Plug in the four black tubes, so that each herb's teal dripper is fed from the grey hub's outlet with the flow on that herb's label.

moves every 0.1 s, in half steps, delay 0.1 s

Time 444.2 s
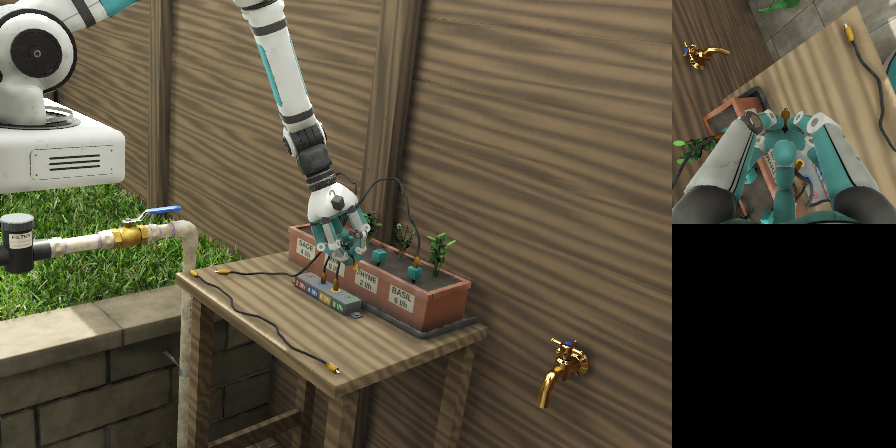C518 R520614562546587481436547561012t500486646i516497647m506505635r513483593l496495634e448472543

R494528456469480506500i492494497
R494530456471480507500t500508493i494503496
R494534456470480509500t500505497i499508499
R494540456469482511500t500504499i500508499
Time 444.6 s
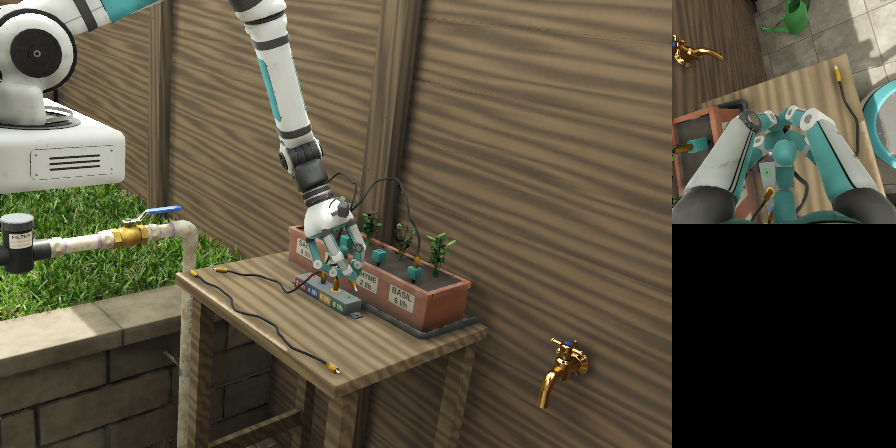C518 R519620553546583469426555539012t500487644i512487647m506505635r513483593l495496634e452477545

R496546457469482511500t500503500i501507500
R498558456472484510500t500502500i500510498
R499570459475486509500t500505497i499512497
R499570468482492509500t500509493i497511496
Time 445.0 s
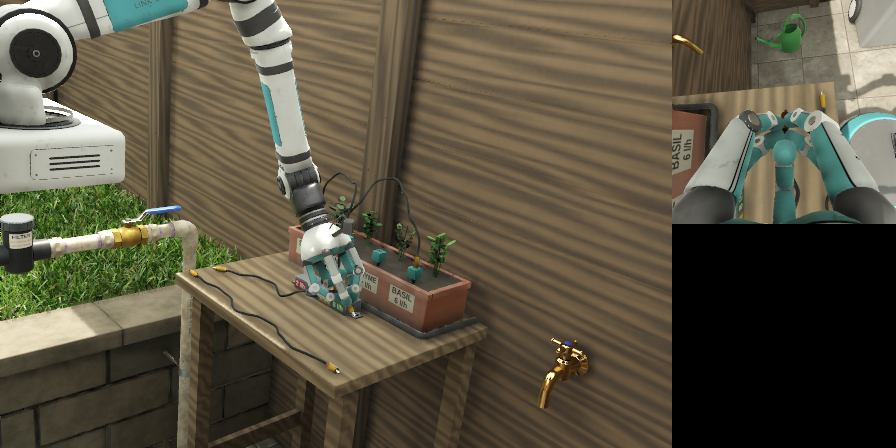C518 R518628544544579458419555518012t500486645i515493648m506505635r513483593l495496635e457488547

R499560481493496505500t500512491i495506496
R498538492499500502500t500514489i495498498
R497514496t500505498i497494500
Rt500501501i498494501
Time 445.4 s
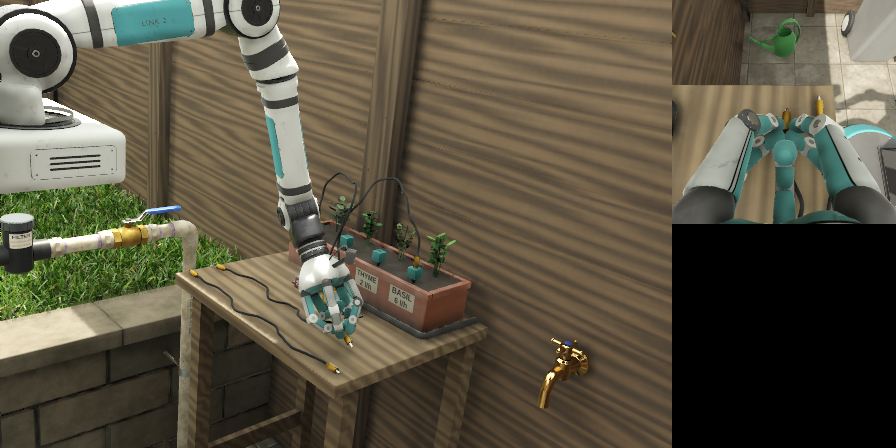C518 R518643539542577452415552508012t500487644i516503646m505506635r513483593l495496634e461500548

R498498499t500504499i496490501
Rt500510492i494487500
R500506500i492486498
R503516499t500511492i491492496
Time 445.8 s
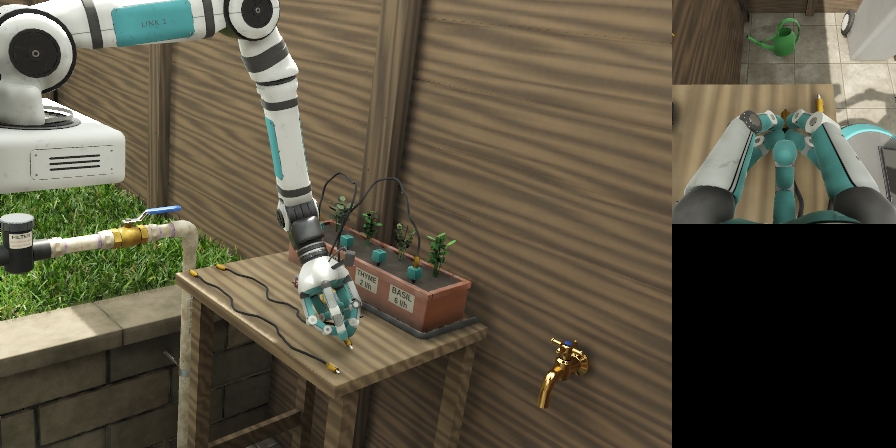C518 R518643538542577452415552509012t500487645i515492648m506505635r513483593l495496634e461500548

R503524499t500508495i494502496
R501524498t500503499i499508498
R501516498t500502500i501509499
Rt500504498
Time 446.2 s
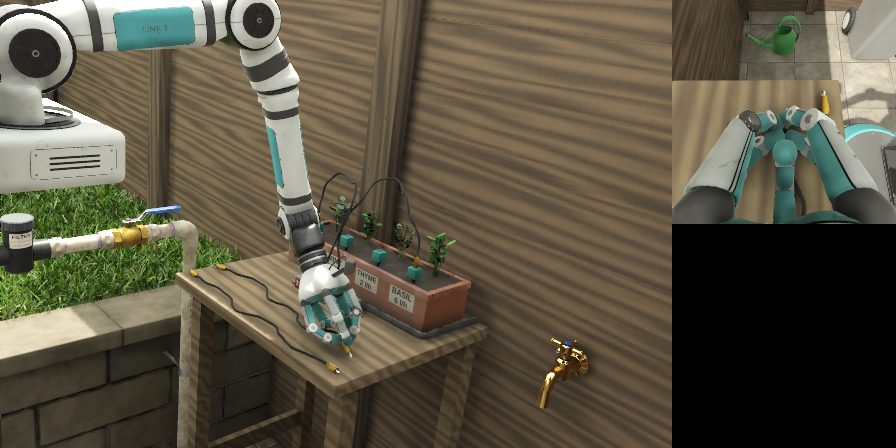C518 R518648539542577451415552509012t500487644i513488647m506505635r513483593l495496634e462505549

Rt500505497i500510499
Rt500507495i498511498
Rt500506495i496511497
R496500498t500505495i493506496
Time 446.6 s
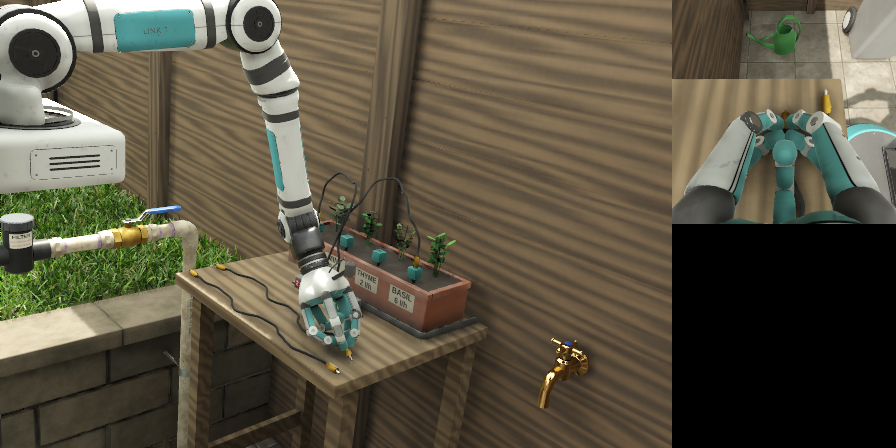C518 R518649539542577452415552509012t500486645i516496647m506505635r513483593l495496634e462506549

Rt500506495i493498497
R496500498t500507494i497495499
Rt500510492i498494500
R498498499t500513491i497490500
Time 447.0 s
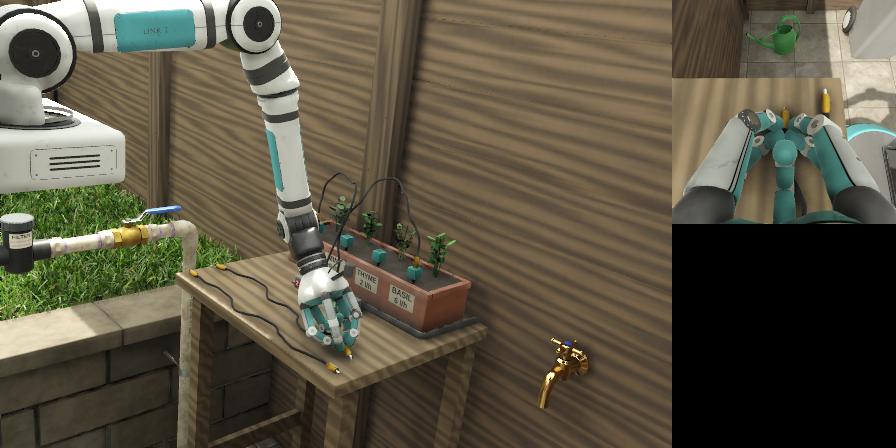C518 R518649539542577452415552509013t500486644i515501647m506505634r513483593l495496634e462506549

Ri495487499
Rt500507498i494485498
Rt500504500i493491497
Rt500503501i496501497
